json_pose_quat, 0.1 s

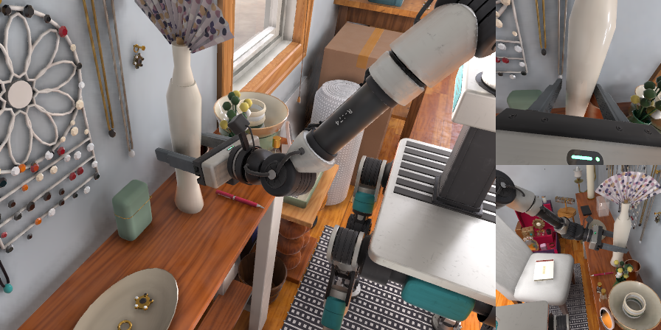R 389 -593 149, -25 -93 -26, -97 26 0, 76. Camera 960 -204 630, -73 -30 -61, -41 91 5
{"arm": {"position": [0.389, -0.593, 0.149], "rotation": [0.484, 0.482, -0.629, 0.371], "gripper": 0.076}}

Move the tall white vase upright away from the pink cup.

{"arm": {"position": [0.389, -0.593, 0.145], "rotation": [0.484, 0.482, -0.629, 0.370]}}
